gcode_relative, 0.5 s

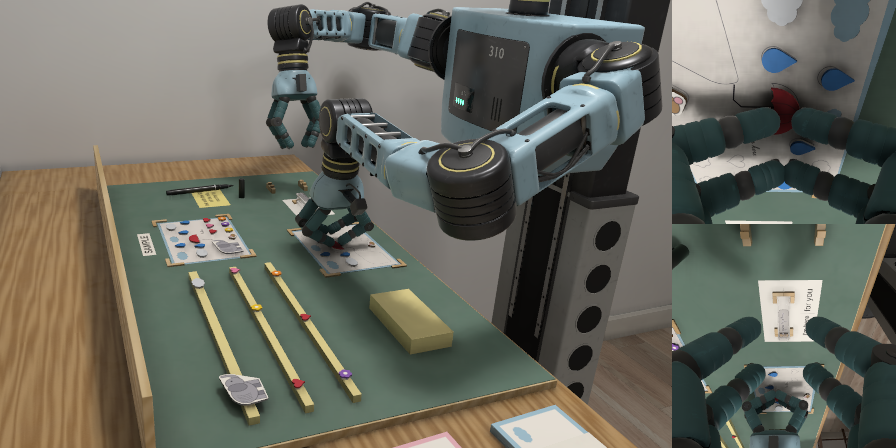R 337 -278 132, -1 26 -97, -100 0 0, 28, tips 19 -22 131, 19 22 131, -19 22 131, -19 -22 131. L 353 -41 15, 0 -14 -99, 100 2 0, 6, tips 19 12 109, 19 -10 109, -19 -6 108, -19 7 108. Base. Camera 737 875 451, -36 -85 -37, -93 37 5

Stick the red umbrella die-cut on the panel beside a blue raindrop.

T2 G91 G1 X0.6 Y-0.6 Z-1.5 A0.0 B0.0 C0.0 S4.2
T2 M100 (thumb) 0.0 2.3 2.3
T2 M100 (index) 0.0 -4.3 3.4
T2 M100 (ring) 0.0 2.8 0.9
